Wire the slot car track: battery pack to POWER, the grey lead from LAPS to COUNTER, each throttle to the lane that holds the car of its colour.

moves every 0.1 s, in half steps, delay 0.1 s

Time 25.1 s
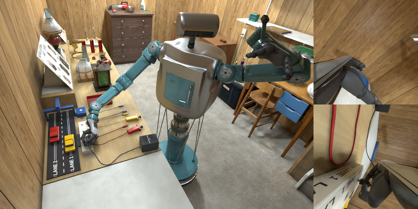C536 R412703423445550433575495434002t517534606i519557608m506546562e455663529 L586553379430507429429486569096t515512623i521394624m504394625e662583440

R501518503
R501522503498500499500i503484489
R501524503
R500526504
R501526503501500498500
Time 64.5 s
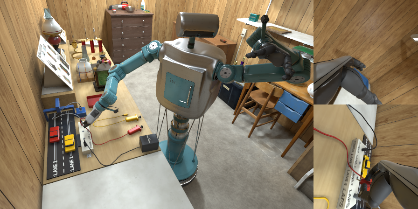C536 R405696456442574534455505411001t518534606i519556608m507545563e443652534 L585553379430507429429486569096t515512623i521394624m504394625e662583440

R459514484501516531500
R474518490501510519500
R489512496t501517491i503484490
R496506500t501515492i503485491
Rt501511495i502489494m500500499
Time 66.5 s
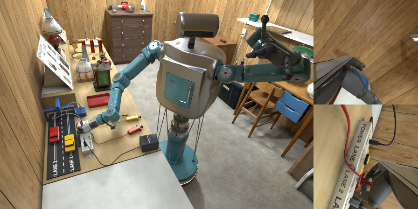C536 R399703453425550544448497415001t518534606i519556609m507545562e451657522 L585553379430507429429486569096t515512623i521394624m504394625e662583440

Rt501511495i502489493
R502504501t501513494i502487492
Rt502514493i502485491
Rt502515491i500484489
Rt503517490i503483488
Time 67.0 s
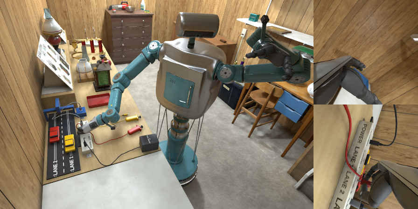C536 R399703453425550544448497415001t517535606i518556609m507545563e451657522 L585553379430507429429486569096t515512623i521394624m504394625e662583440

Ri504483489
hold
R500506500
R502510501499500502500
R502514501
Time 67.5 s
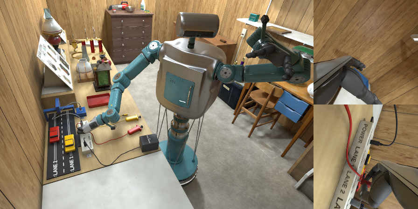C536 R399704453425550544448496415001t517535606i518556609m507545563e451657522 L586553379430507429429486569096t515512623i521394624m504394625e662583440

R501518503499500502500
R501518503498500503500
R503520504
R503522504498500499500
R502526505498500499500
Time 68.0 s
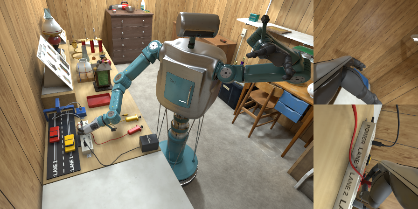C536 R400706453424549543448493415001t516535606i518557609m507545563e453658522 L586553379430507429429486569096t515512623i521394624m504394625e662583440

R500524504
hold
hold
hold
R501510503500500500500e497496501
R502502501t504516491
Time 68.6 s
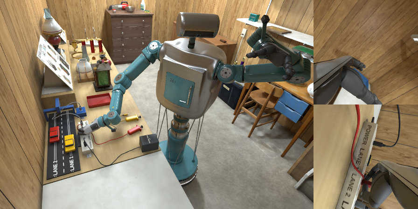C536 R400706453424549542448492415001t515535606i518557609m507545563e453658522 L586553379430507429429486569096t515512623i521394624m504394625e662583440

R500502500t504512494i503488492m500499502
Rt502504498i501498497m500499506
R502502501t502498500i500505499m500497509
Rt501497500i499506499m500499506
R500502500t501496501i499505500
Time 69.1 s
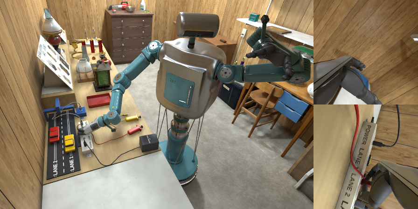C536 R400706454424549542448492415002t517534606i518560608m507543570e452658522 L585553379430507429429486569096t515512623i521394624m504394625e662583440

Rt501497501m500501504
Rt501499500i500502500m500500502
Rt500501500i500501500m500500503
Rm499501502
Rm499501503
hold
R508498498i500499501
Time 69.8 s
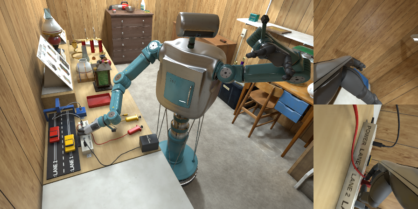C536 R400706453424549542448492415006t518532607i518564608m506543574e452658522 L586553379430507429429486569096t515512623i521394624m504394625e662583440

R530494492m500501502
R546490492499496490500t500495500i500503500
R553486500500488475500m500500499
R551486515500482463500
R554488530500480454500
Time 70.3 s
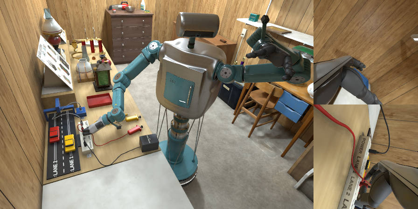C536 R411704453429560536454499411012t518528607i518567608m506544575e450658528 L585553379430507429429486569096t515512623i521394624m504394625e662583440

R553490544499478449500
R551490552500476447500
R546494558500476447500e464464585
R542496560500476447500e468456585
R539498561500476447500
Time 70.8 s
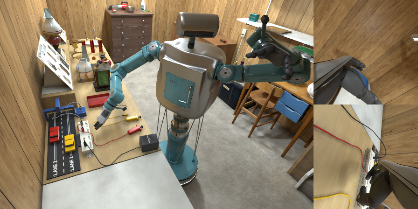C536 R425703466456587524477515404013t518527607i518567608m506544574e441651549 L585553379430507429429486569096t515512623i521394624m504394625e662583440

R538498563500476447500
R537500565500476447500
R534500565498478446500
R533502564499478444500
R533504564499478444500
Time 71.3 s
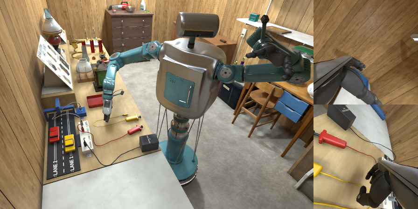C536 R436703482496598518506519402013t518527607i518567608m506544574e438639568 L585553379430507429429486569096t515512623i521394624m504394625e662583439

R534506563500476447500
R533508560500476447500
R534512558500478447500
R538516556498478446500
R537518548497480452500
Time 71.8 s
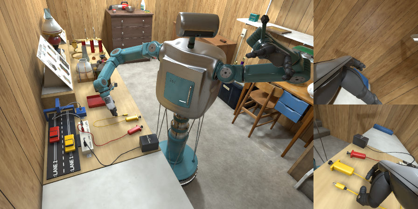C536 R447706498537591521533508406013t518527607i518567608m506544574e439638573 L585553379430507429429486569096t515512623i521394624m504394625e662583440

R532520537499482461500
R522518522500488475500
R513512510
R505506503502498497500
hold
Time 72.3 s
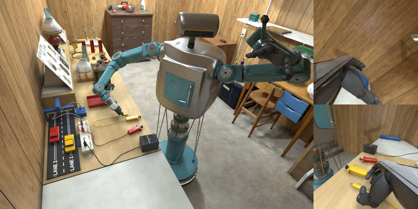C536 R453709504552582525543500410013t518527607i518567608m506544574e441643572 L585553379430507429429486569096t515512623i521394624m504394625e662583440

R498500499
hold
hold
R511508504
R521516507
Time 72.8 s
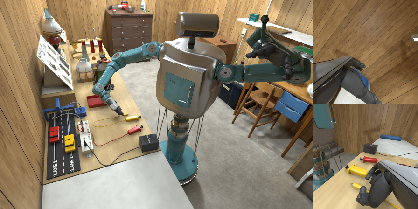C536 R453709504552582525543500410013t518527607i518567608m506544574e441643572 L585553379430507429429486569096t515512623i521394624m504394625e662583440

R525524509
R522528510
R518528508
R513526505
R508524502499500502500
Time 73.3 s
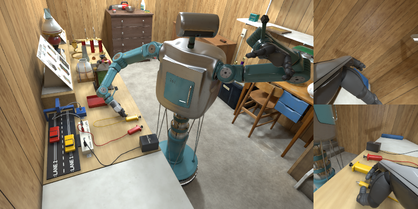C536 R459716506552582525543500410013t518527607i518567608m506544574e443645573 L585553379430507429429486569096t515512623i521394624m504394625e662583440

R504518500
R500510500
hold
Ri499500500
Rt500503500i500497500
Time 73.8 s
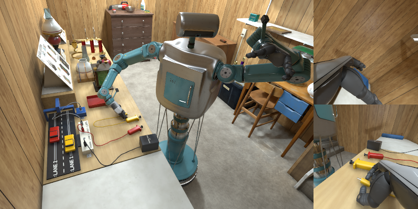C536 R459718506551582524543500410013t518527607i518567608m506543573e443646573 L585553379430507429429486569096t515512623i521394624m504394625e662583440

Rt500505500i500495500
hold
Ri501495500
Ri501495500
Rt500501500i501495500
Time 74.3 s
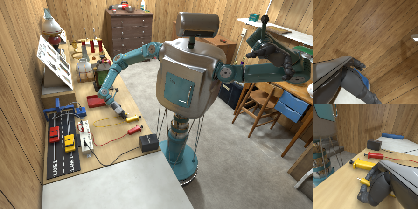C536 R459718506551582525543500410005t518532607i518561608m506543573e443646573 L585553379430507429429486569096t515512623i521394624m504394625e662583440

Rt500502500i500495500
Rt500503500i500499500
Rt500500499i500498499
Rt501504497i501494496m500500498
Rt501508495i502490494m500500497
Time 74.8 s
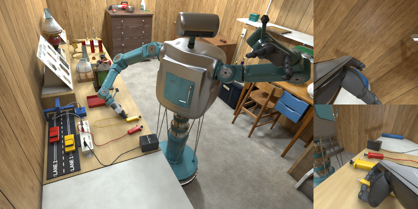C536 R459718506551582525543500410002t518533606i519558608m506543573e443646573 L585553379430507429429486569096t515512623i521394624m504394625e662583440

Rt501510495i502490494
Rt500507497i501493497m500500497
Rt500505498i500495498m500500497
Rt500503499i500496499
R500500500m500500497
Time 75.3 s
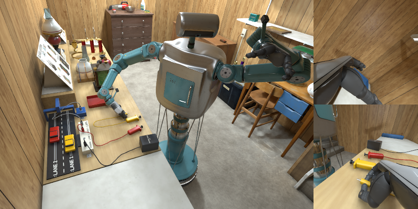C536 R459718506551582525543500410001t518534606i518557608m506543568e443646573 L585553379430507429429486569096t515512623i521394624m504394625e662583440

Ri501495498m500500497
hold
Rm500500497
hold
hold
R497484494497502505500t500505498i501494497m500501499
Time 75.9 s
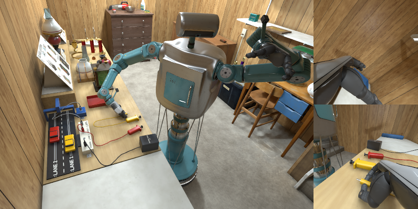C536 R459718506551582525543500410001t518534606i519557608m506544564e443646573 L585553379430507429429486569096t515512623i521394624m504394625e662583440

R488468484495502513500t500506497i501493496
R474456465490504526500t501506497
R461454446487504536500t501507497i502492496
R450458433485506542500e483472490
R446464428484506544500
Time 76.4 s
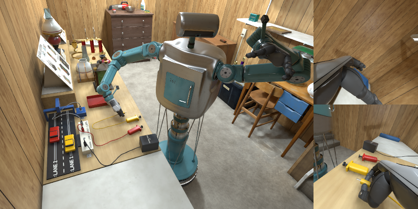C536 R452710497534593517540502408001t518534606i519557608m506544563e440640574 L585553379430507429429486569096t515512623i521394624m504394625e662583440

R444470427484506544500t501508496i501491495
R445474426482506545500
R445476426482506545500
R445478426483506546500t501510496i502490495
R445480426483506546500t501511495i502488494
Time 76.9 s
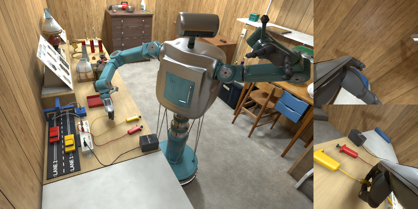C536 R434702475491600500533503406001t518534606i519556608m506544563e438640566 L585553379430507429429486569096t515512623i521394624m504394625e662583440

R444482425483506546500t501513493i502487492
R444484425483506546500t502515492i502486491
R444486425483506546500t503516491i500485490
R444488425483506546500
R442492424483506546500
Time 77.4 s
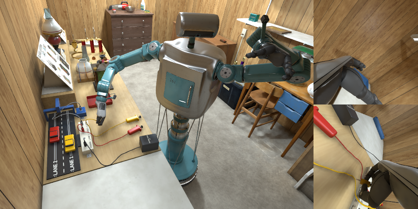C536 R420698457456589489528502404001t517535606i519556608m506544563e439647554 L585553379430507429429486569096t515512623i521394624m504394625e662583440

R444496425484506544500
R446502428485506542500
R458510444488504534500
R470518463493502524500
R485518482498502512500
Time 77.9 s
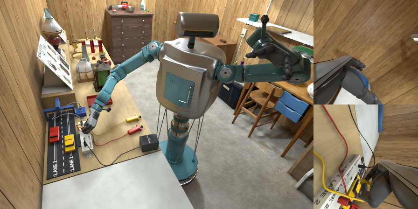C536 R406697439428567481524498403001t518535606i519556608m506544563e445655541 L585553379430507429429486569096t515512623i521394624m504394625e662583440

R494512494
Rt501512494i502488493m500501499
Rt501508497i502492496
Rt501507497i501493496
hold
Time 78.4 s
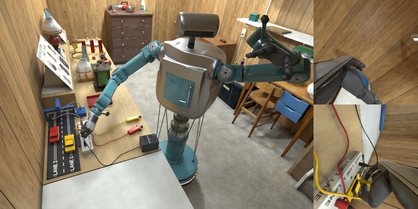C536 R404698438426564482523498403001t517534606i521556608m506545562e446656540 L585553379430507429429486569096t515512623i521394624m504394625e662583440

hold
hold
hold
hold
R500506500495500509500
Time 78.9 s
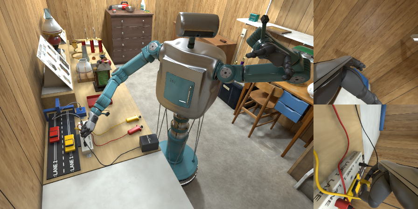C536 R404698438426564482523498403002t518534606i520556608m506545562e446656540 L585553379430507429429486569096t515512623i521394624m504394625e662583440

R503512499487500518500
R504516500486500522500i501491495
R503514499486500520500t502508496
R503512499492500514500t501507497i500492496
R502510501
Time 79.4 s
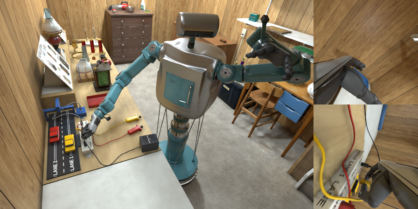C536 R405701437417550476524492403002t518534606i519556608m506545562e453665541 L585553379430507429429486569096t515512623i521394624m504394625e662583440

R500508500
R497508501
R500508500
R502508501
hold
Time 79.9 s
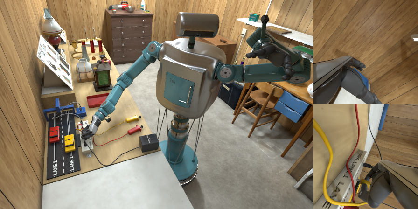C536 R404703437417550476524492403002t518534606i518556608m506545562e454666541 L585553379430507429429486569096t515512623i521394624m504394625e662583440

Rt502508497i502491495
R500504500t502510496i502490494
Rt502511495i502488493
Rt502513494i503487492
R502506501t503515492i502485490
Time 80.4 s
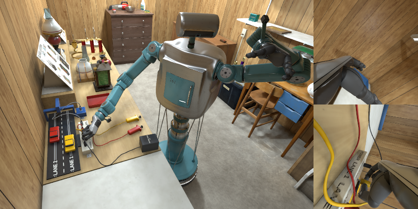C536 R405703437417549475524492403001t518535606i524557609m506545562e454666541 L586553379430507429429486569096t515512623i521394624m504394625e662583440

R503514504501502503500i498483488
R503514502499500506500t503516491i502484489
R504518500499500506500i503485490
R502518501500500504500
R503520504499500502500
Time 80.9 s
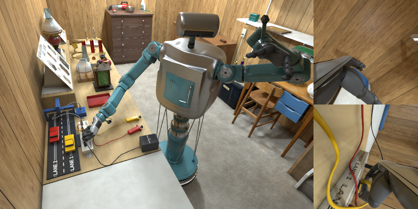C536 R405704437415546475524492403001t516535606i519556608m506545562e458669541 L586553379430507429429486569096t515512623i521394624m504394625e662583440

R500524504
R500526504
R500526504501500498500
hold
hold
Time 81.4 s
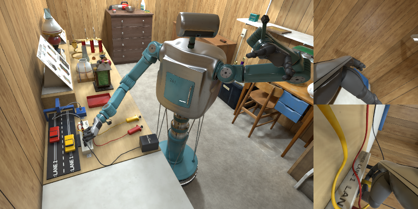C536 R405706437415545474524490403001t515535606i519556608m506545562e459670540 L586553379430507429429486569096t515512623i521394624m504394625e662583439

hold
R501510503500500500500
R500502500t504512494i502488493
R500500500t501504498i500495498
Rt499500500i500501500
Rt499499500
Rt500498501i501501500
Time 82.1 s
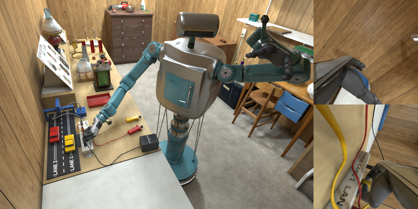C536 R405706438415545474524490403003t515534606i519558608m506545562e459670541 L585553379430507429429486569096t515512623i521394624m504394625e662583440

Rt500497500i500502500
Rt500497500
Rt500497499i500502499
Rt501500499i500503499m500499502
Rt501501500m500499506
Rt502502500i499501500
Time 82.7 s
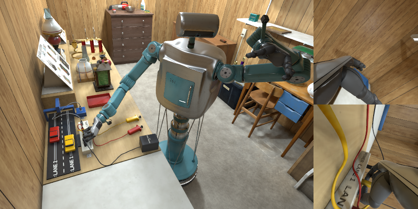C536 R405706437415545474524490403007t516530606i519561607m506545563e459670541 L585553379430507429429486569096t515512623i521394624m504394625e662583440

Rt501501501m500500506
Rm500500506
Rt501500500m500500502
R510498503m500500502
R526492508m500500502
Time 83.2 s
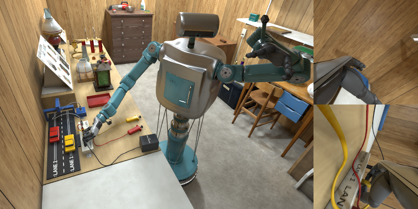C536 R405706437415545474524490403006t517532606i518562608m506544571e459670541 L585553379430507429429486569096t515512623i521394624m504394625e662583440

R548482513t500494500i499506500e502506529
R565470518t499488500i499511500m500500502
R576460520t498486501i498514500m500500502
R580452517t498491501
R577444514t498495500
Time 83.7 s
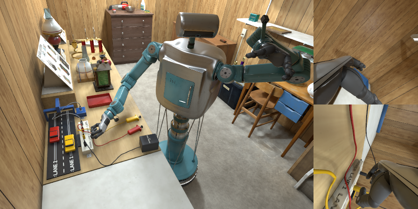C536 R420699441415545474524490404024t516520607i516574608m506544574e461672549 L585553379430507429429486569096t515512623i521394624m504394625e662583440

R575438510t500498500
R567434508
R556430506
R539436504
R522448501
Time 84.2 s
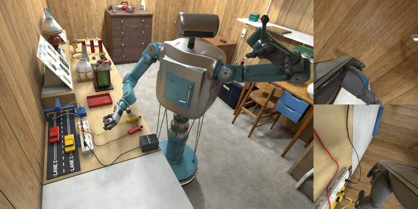C536 R438682444415545474524490404028t516517607i516577608m506544574e461672549 L585553379430507429429486569096t515512623i521394624m504394625e662583440

R509468500
R503484499
hold
hold
hold
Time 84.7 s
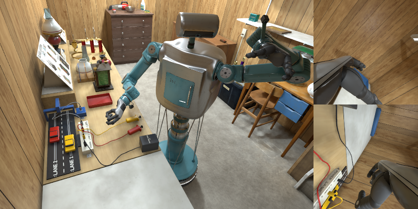C536 R440676444415545474524490403028t516517607i516577608m506544574e461672548 L585553379430507429429486569096t515512623i521394624m504394625e662583440

hold
hold
hold
hold
hold
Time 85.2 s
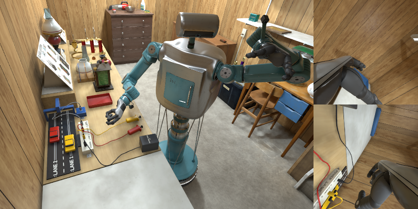C536 R440676444415545474524490403028t516517607i516577608m506544574e461672548 L585553379430507429429486569096t515512623i521394624m504394625e662583440

hold
hold
hold
hold
hold
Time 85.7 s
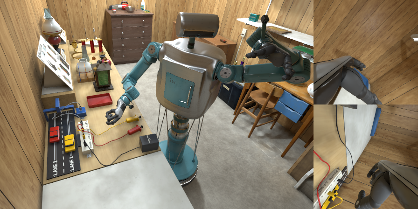C536 R440676444415545474524490403028t516517607i516577608m506544574e461672548 L585553379430507429429486569096t515512623i521394624m504394625e662583440

done
